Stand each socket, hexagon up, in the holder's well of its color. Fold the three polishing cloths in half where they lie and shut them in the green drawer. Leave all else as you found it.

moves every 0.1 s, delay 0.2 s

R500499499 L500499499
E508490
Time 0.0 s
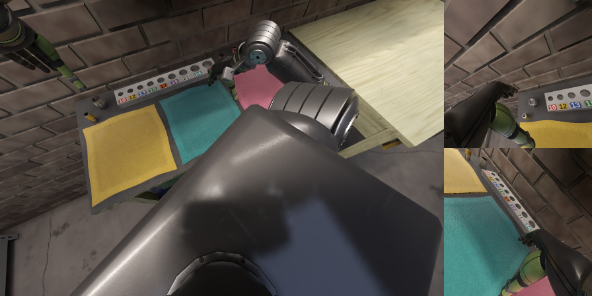C567 R502602348500600500423500564096t515488623i521606624m504606625r487607622l472604602e585590317 L407565325501600500577499437096t515512623i521394624m504394625r487393622l472396602e399542240 E450567

E529464
E556431
E577405
E584397
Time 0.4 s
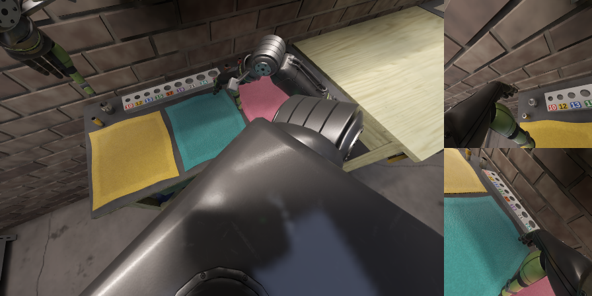C563 R509603347500600500427500569096t515488623i521606624m504606625r487607622l472604602e590591310 L413567329501600500573499432096t515512623i521394624m504394625r487393622l472396602e400543245 E454563

E573410
E549440
hold
hold
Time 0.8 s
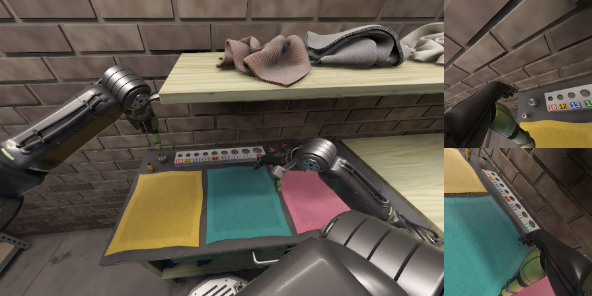C539 R546612332500600500454500589096t515488623i521606624m504606625r487607622l472604602e611600271 L450576347501600500547499412096t515512623i521394624m504394625r487393622l472396602e410552272 E473539

hold
hold
hold
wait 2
Lr500501500
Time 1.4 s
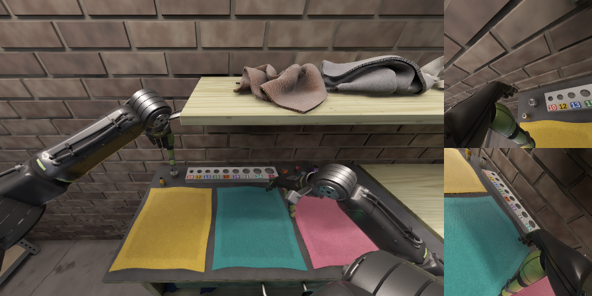C535 R552614329500600500459500591096t515488623i521606624m504606625r487607622l472604602e614602264 L457577349501600500542499409096t515512623i521394624m504394625r487393622l472396602e412554276 E476535

Li501500500m501500500r500518501l500505503
Li502500500r501548490l503533506
Li502500500m502500500r502563461l507560489
Lr502545449l507558460
Lr501519459l502530454
Lr501503483l501506469
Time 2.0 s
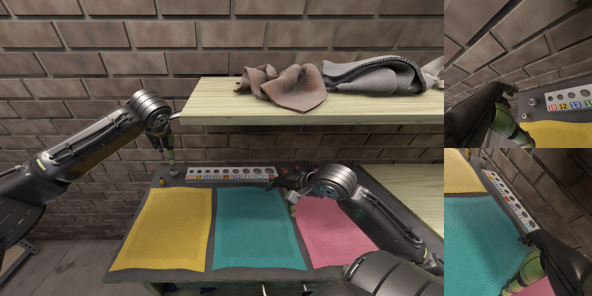C535 R552614329500600500459500591096t515488623i521606624m504606625r487607622l472604602e614602264 L457577349501600500542499409096t515512623i523394624m506394625r489453598l477444602e412554276 E476535

Lr501500496l501499491
Lt500496501i501506501m500505500r500499496l501500496
L495503499500502500500t500488501i501515501m500512500r500499496
L491507499500504500500t500489501i500514501m500512500
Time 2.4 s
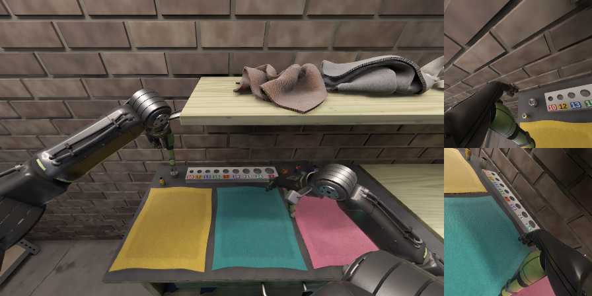C535 R552614329500600500459500591096t515488623i521606624m504606625r487607622l472604602e614602264 L457577349501600500542499409096t515512623i523394624m506394625r490461570l479461562e412554276 E476535

L488509499500506500500t500487500i500511500m500512500
L487510499501507500500t500488500i500511500m500512500
L486511499501507500500t500487500i500511500m500512500
L485512499500507500500t500496500i500501500m500501500
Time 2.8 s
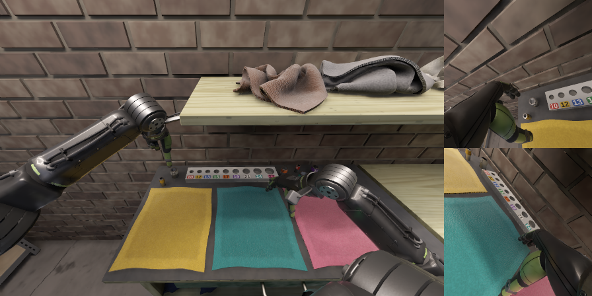C535 R552614329500600500459500591096t515488623i521606624m504606625r487607622l472604602e614602264 L453580349501600499537499407076t515500624i524410626m506407625r490460567l479461560e409556275 E476535

L484512499500508500500t500487499i499504499m500505499r500500498l500500499
L484514500500509500500t500499500i500501500m500501500r500500499l500499500
L485514500500509500500t500489499i500508499m500508499r500500498l500500499
L488513500500508500500t500502500i500501500m500503500r500500501l500500501
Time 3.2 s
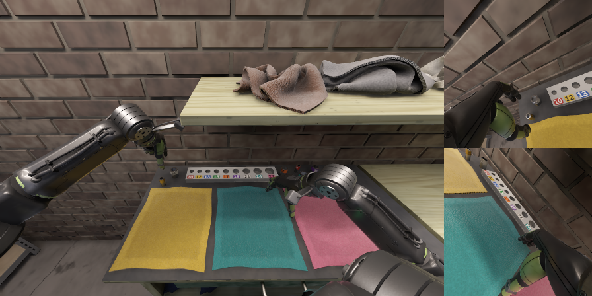C535 R552614329500600500459500591096t515488623i521606624m504606625r487607622l472604602e614602264 L447586349500600500526500404057t515488624i524417625m506415625r490460566l479461559e403561270 E476535

L490512500501508500500t500494500i500503500m500503500r500500501l501500500
L491512501501508500500t500504501i500498501m500500501l500500501
L491511501500507500500
L492510500500506500500t500504500i500498500
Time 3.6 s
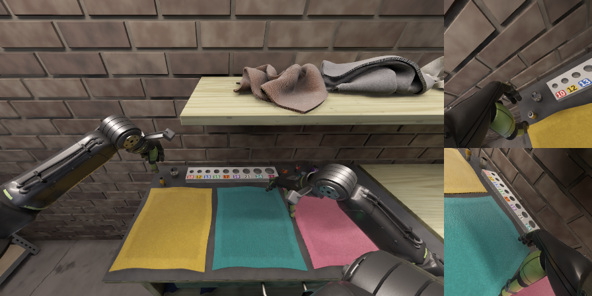C535 R552614329500600500459500591096t515488623i521606624m504606625r487607622l472604602e614602264 L442592350500600500514500401046t515483624i523422625m506421625r490460566l479461559e399565267 E476535

L493509500500506500500
L493508500500506500500
L495505500
hold
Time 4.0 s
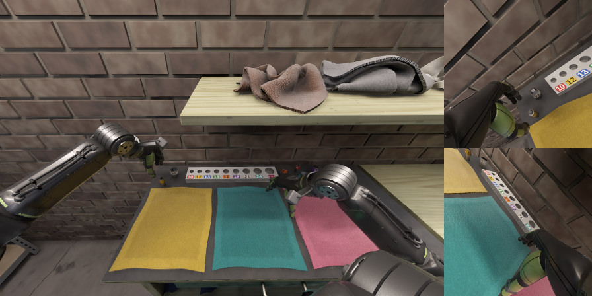C535 R552614329500600500459500591096t515488623i521606624m504606625r487607622l472604602e614602264 L439597351500600500503500400050t515485624i523421625m506421626r490460566l478461560e397568264 E476535

hold
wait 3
L500498498
hold
L499498498
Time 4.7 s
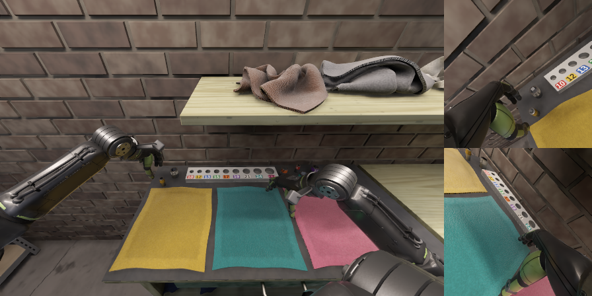C535 R552614329500600500459500591096t515488623i521606624m504606625r487607622l472604602e614602264 L438599351500600500501500400050t515486624i523420625m506421626r490460566l478461560e396569263 E476535

hold
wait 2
L499499498 B500500499
L497499498 B500500497
L495499497500499500500 B500500495
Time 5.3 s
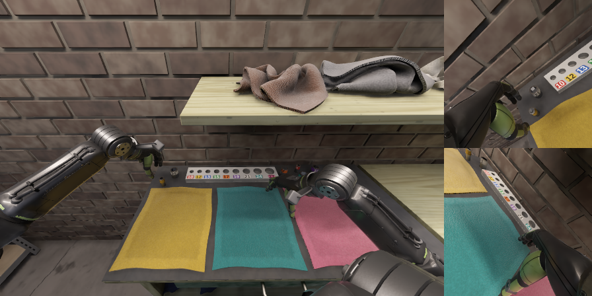C535 R552614329500600500459500591096t515488623i521606624m504606625r487607622l472604602e614602264 L437598351500600500501500400050t515486624i523420625m506421626r490460566l478461560e396569263 E476535

L493499496 B500500493
L491499495500498500500 B499500491
L489499494500497500500 B499500489
L488498492500497500500 B500500488
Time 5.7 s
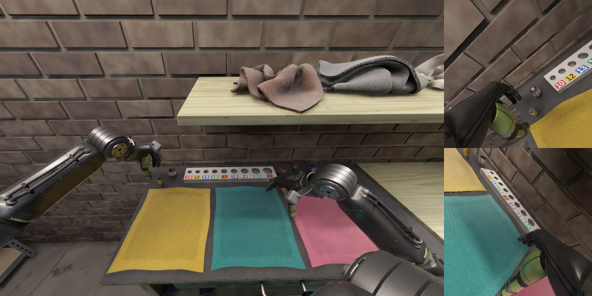C535 R552614329500600500459500591096t515488623i521606624m504606625r487607622l472604602e614602265 L435598350500600500502500400050t515486624i523420625m506421626r490460566l478461560e395569262 E476535

L487498492500497500500e491497491 B500501486
L485499492500497500500 B499501484
L484499491500497500500 B499500483
L483500489500496500500 B499500482
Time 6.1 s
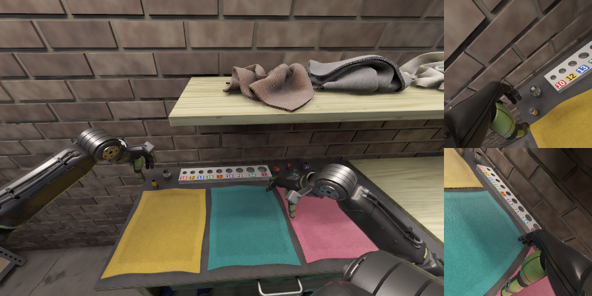C535 R552614329500600500459500591096t515488623i521606624m504606625r487607622l472604602e613602265 L430598347500600500507500400050t515486624i523420625m506421626r490460566l478461560e391569258 E476535

L483499489500496500500 B499500480
L482499488500496500500 B499500478
L480499487500496500500 B499500478
L480499487500495500500 B499501478
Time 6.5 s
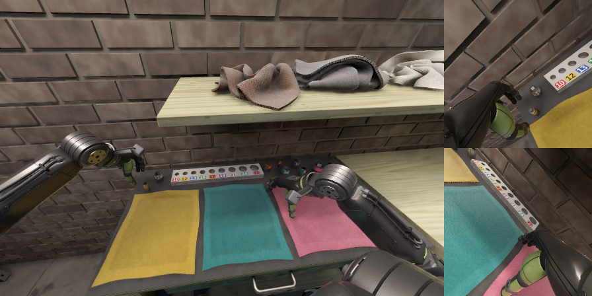C535 R553614329500600500459500591096t515488623i521606624m504606625r487607622l472604602e614602264 L422598342500600500513500401050t515486624i523420625m506421626r490460566l478461560e387569253 E476535

L480499486500495500500 B499501477
L480499485500496500500 B499501476
L480499485500496500500 B499500476
L481499485500495500500 B499500476
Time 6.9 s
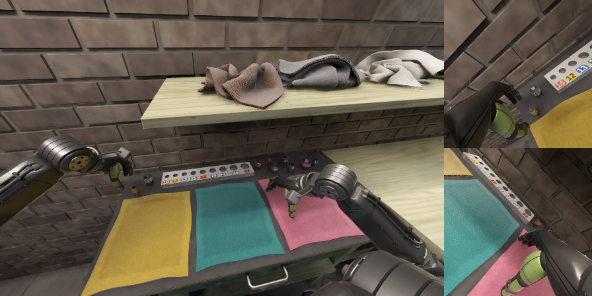C535 R553614329500600500459500591096t515488623i521606624m504606625r487607622l472604602e614602264 L413598336500600500520500402050t515486624i523420625m506421626r490460566l478461560e382570246 E476535

L481499485500495500500 B499500476
L482499485500495500500e491497483 B499501476
L482500484500495500500e491496482 B500501477
L482499484500496500500 B500500478
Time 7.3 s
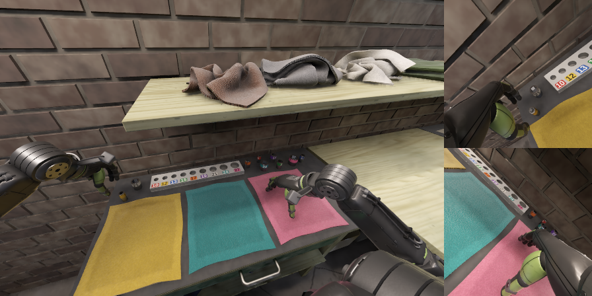C535 R552614329500600500459500591096t515488623i521606624m504606625r487607622l472604602e613602265 L406598331500600500526500403050t515486624i523420625m506421626r490460566l478461560e379570239 E476535

L484499485500496500500 B499500479
L486500486500496500500 B499500480
L487499486500496500500 B499500481
L487499487500496500500 B499500482
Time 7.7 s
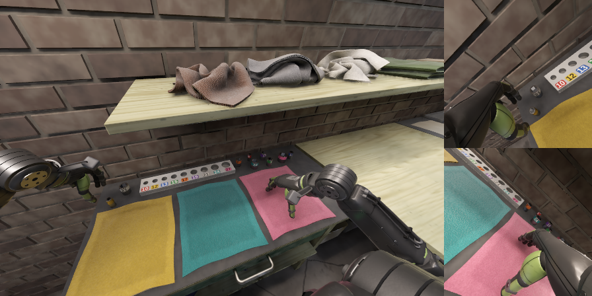C535 R553614329500600500459500591096t515488623i521606624m504606625r487607622l472604602e614602265 L399598324500600501533501405050t515486624i523420625m506421626r490460566l478461560e376569232 E476535

L488499488500497500500 B499501483
L489499489500497500500 B499501485
L491500490 B500500487
L492500491499498500500 B500500489
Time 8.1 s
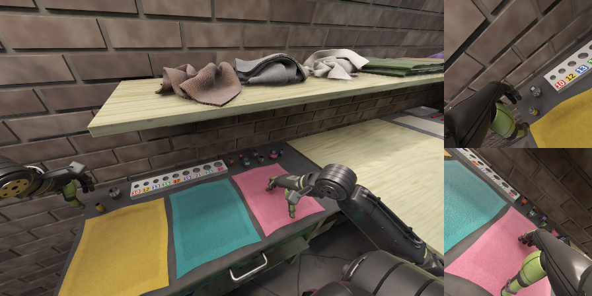C535 R552614329500600500459500591096t515488623i521606624m504606625r487607622l472604602e614602265 L393598319500600501538501407050t515486624i523420625m506421626r490460566l478461560e374569226 E476535

L494499493499498500500 B500500490
L495499495500498500500 B499500492
L496500496 B500500495
L498499497 B500500497
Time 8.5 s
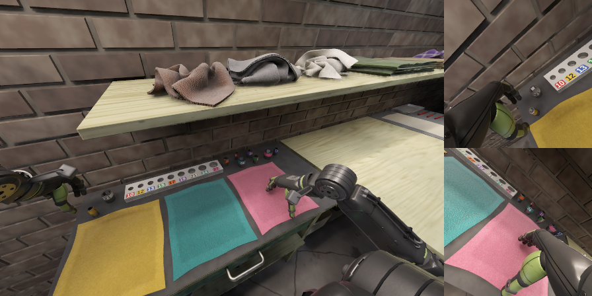C535 R553614329500600500459500591096t515488623i521606624m504606625r487607622l472604602e614602265 L390598315500600500540500409050t515486624i523420625m506421626r490460566l478461560e373568222 E476535

L499499498
hold
hold
hold
E507503
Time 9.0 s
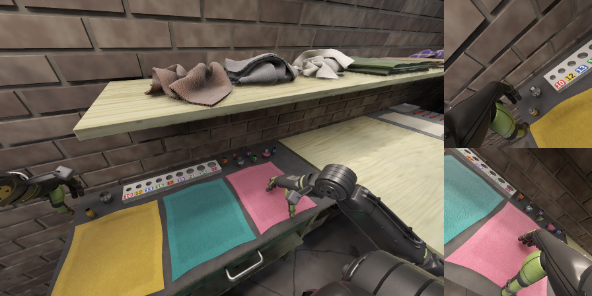C535 R553614329500600500459500591096t515488623i521606624m504606625r487607622l472604602e614602265 L389598315500600500541500409050t515486624i523420625m506421626r490460566l478461560e373568221 E476535

E529512
E558524
E581533
E584535
E564527
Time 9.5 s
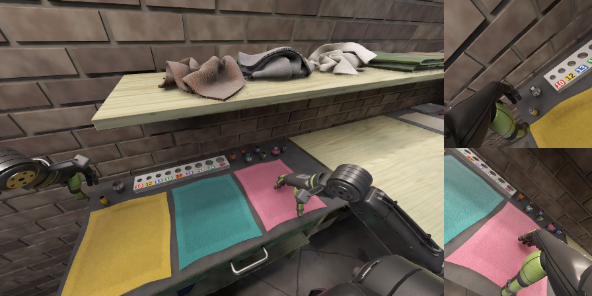C538 R563613324500600500468500595096t515488623i521606624m504606625r487607622l472604602e617601254 L399597326500600500532500405050t515486624i523420625m506421626r490460566l478461560e373567235 E482537

hold
hold
hold
hold
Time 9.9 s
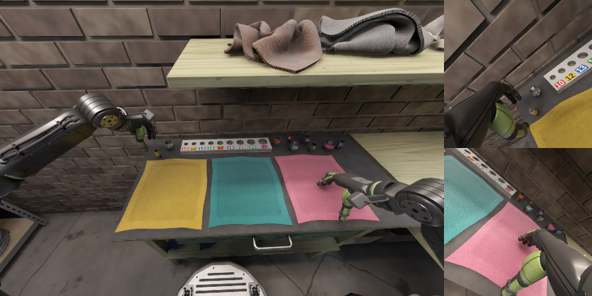C545 R589610303500600500498500600096t515488623i521606624m504606625r487607622l472604602e621598220 L433594353500600500502500400050t515486624i523420625m506421626r490460566l478461560e382564274 E499545

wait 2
L500500500t500498500i500501500m500502500
L500503501t500494500i500505500m500505500
L501507501m500505500
L502510502i500505500m500505500
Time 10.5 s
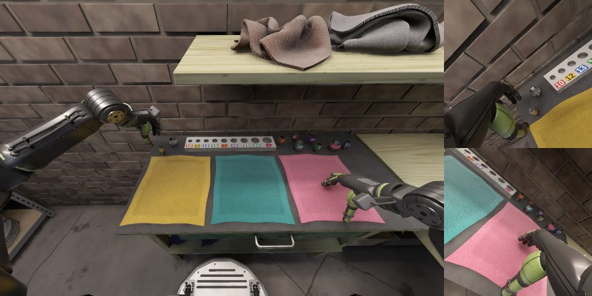C545 R590610301500600500499500600096t515488623i521606624m504606625r487607622l472604602e620598218 L436594354500600500500500400049t515485624i523421625m506422626r490460566l478461560e383564276 E500545

L502511502t500498500i500501500m500502500
L502512503t500491498i500504499m500505498r500500498l501500498
L502513503t500498500i500502500m500502500r500500499l501500500
L502514502t500494499i500505499m500504499r500500498l500500498
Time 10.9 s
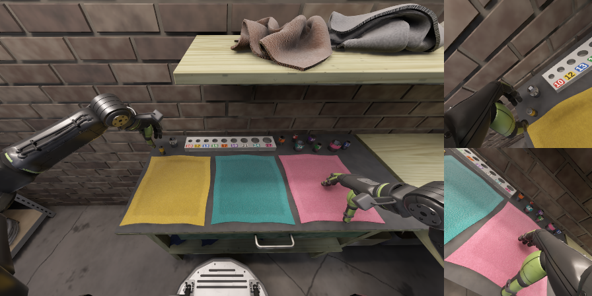C545 R590610301500600500499500600096t515488623i521606624m504606625r487607622l472604602e620598218 L436598355500600500501500400039t515480624i523426625m506427626r490460566l478461560e383566276 E500545

L501514501t500504501i500500501m500498501r500500501l500500501
L501513500
L500511500
L500510499
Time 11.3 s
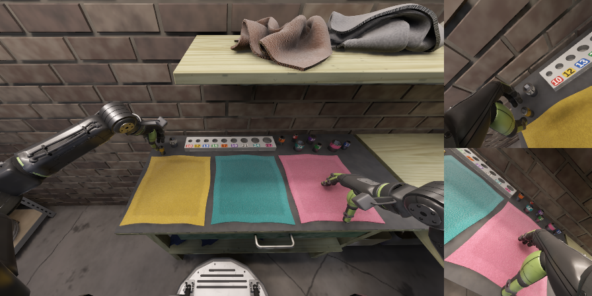C545 R590610301500600500499500600096t515488623i521606624m504606625r487607622l472604602e620598218 L437604356500600500501500400030t515475624i523430625m506430625r490460565l479461559e384568276 E500545

L500509500
L500505500
hold
hold
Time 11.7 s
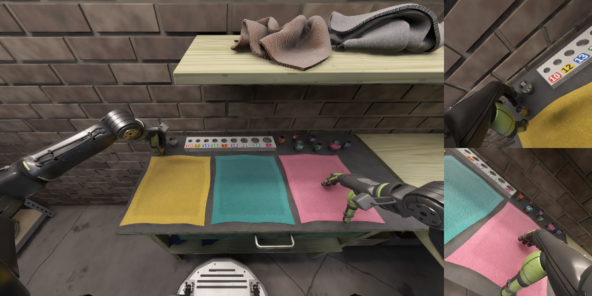C545 R590610301500600500499500600096t515488623i521606624m504606625r487607622l472604602e620598218 L437610356500600500501500400036t515479624i524428626m506428625r490460566l479461560e384570276 E500545

Lt500495500i500507500m500505500
hold
Lt500495500i500507500m500505500
Lt500496500i500507499m500505500
Lt500496500i500507500m500505500
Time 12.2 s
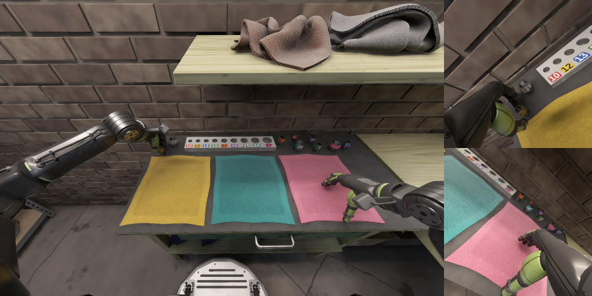C545 R590610301500600500499500600096t515488623i521606624m504606625r487607622l472604602e620598218 L437610356500600500501500400029t515476624i524433626m506431625r490460566l479461560e384570276 E500545

Lt500496500i500506500m500505500
Lt500496500i500506500m500505500
Lt500495500i500502499m500505500
Lt500501500m500505500
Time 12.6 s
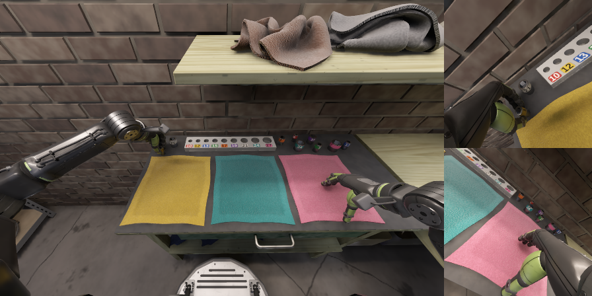C545 R590610301500600500499500600096t515488623i521606624m504606625r487607622l472604602e620598218 L437610356500600500501500400018t515471624i524440626m506437626r490460566l479461560e384570276 E500545

Lm500506500
Lt500495499i499503499m500501499
Lt501487497i499505499m500502498r500500498l500500498
Lt501485496i499506499r500500497l501500497
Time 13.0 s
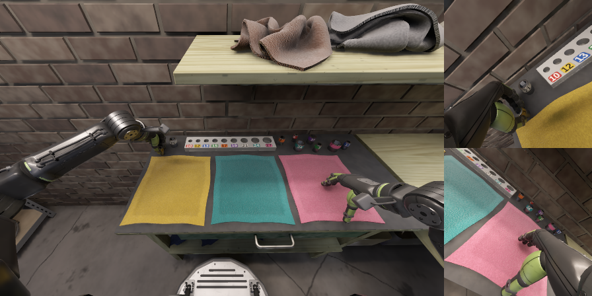C545 R590610301500600500499500600096t515488623i521606624m504606625r487607622l472604602e620598218 L437610356500600500501500400015t515472625i524442625m506443626r490460566l479461560e384570276 E500545

Lt501488497m500504498
Li499507498r500500497l501499497
Lr500500497
Ll500500498
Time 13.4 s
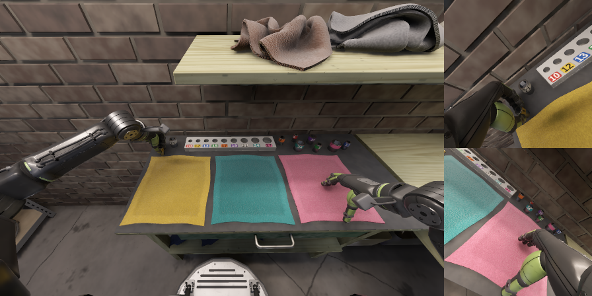C545 R590610301500600500499500600096t515488623i521606624m504606625r487607622l472604602e620598218 L437609356500600500501500400011t515468624i524442626m506441625r490460564l479461557e384570276 E500545

Lr500500497l500500498
hold
Lr500499497l500499498
hold
hold
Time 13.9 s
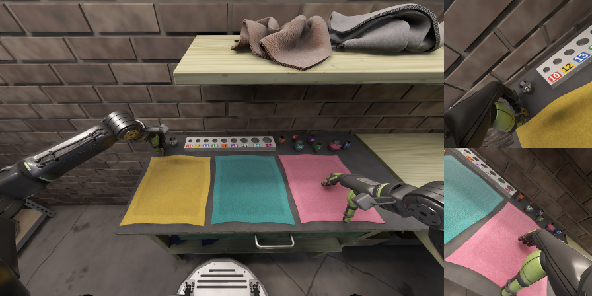C545 R590610301500600500499500600096t515488623i521606624m504606625r487607622l472604602e620598218 L437609356500600500501500400011t515468624i524442626m506442625r490460559l479460554e384570276 E500545

Li498507497r499499498l500499498
L500500500
hold
L500500500t502490497r500498499
hold
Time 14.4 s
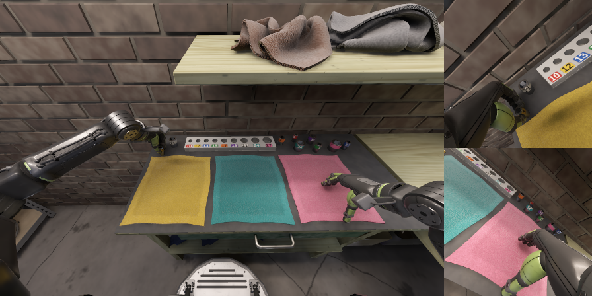C545 R590610301500600500499500600096t515488623i521606624m504606625r487607622l472604602e620598218 L437610356500600500501500400011t515468624i524442625m506442625r490459556l478458551e384570276 E500545

hold
L501493500
L501486500
L502481500
L504481500
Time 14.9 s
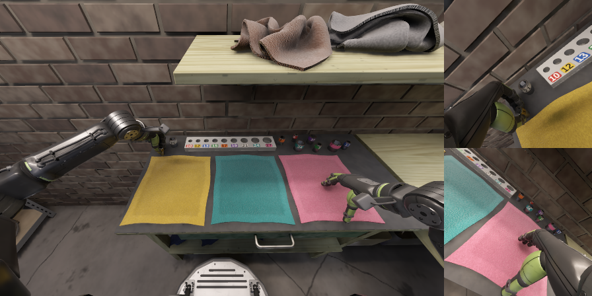C545 R590610301500600500499500600096t515488623i521606624m504606625r487607622l472604602e620598218 L437609356500600500501500400012t515469624i524443625m506442625r490457556l478458551e384570276 E500545

L510486502t502488497i499507498
L516493504t503486496i499508497m500505498
L521497506t503485496i498509497
L523498506e515499517
